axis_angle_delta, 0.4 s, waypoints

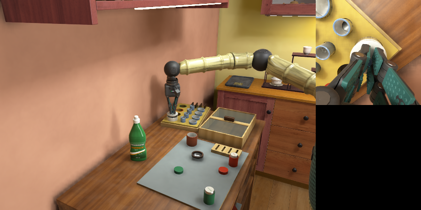R 889 -186 842, -1 0 -100, 82 58 0, 7. Camera 224 939 1408, 52 -77 -38, -83 -55 -2

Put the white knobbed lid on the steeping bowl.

position: 0.1 -0.1 -1.4; gripper: 0.5
